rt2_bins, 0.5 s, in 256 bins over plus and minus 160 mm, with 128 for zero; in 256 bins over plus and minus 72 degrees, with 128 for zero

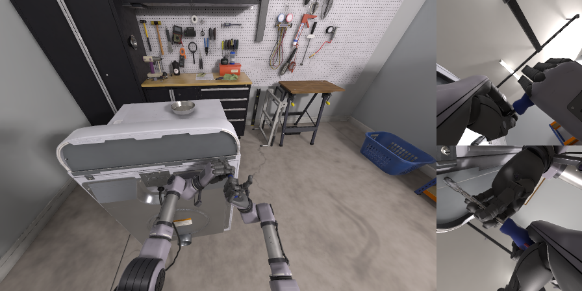R 573 -76 968, 13 -21 97, -1 98 22, 19, tips 9 8 124, 21 41 67, 5 44 69, -11 36 61, -27 35 58. L 638 -56 904, 18 -98 -3, -1 3 -100, 0, tips 14 -45 122, 21 -50 125, 5 -47 124, -11 -49 122, -31 -59 109. Base. Head 0 40. Camera 244 -1 1385, 76 0 -64, 0 -100 0

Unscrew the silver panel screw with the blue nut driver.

0 129 121 126 140 130 128 200 128 127 128 128 130 132 128 125 124 128 128 128 128 129 123 128 128 128 128 128 128 254 128 128 128 128 128 128 128 128 128 128 128 128 129 130 128 128 128 128 128 128
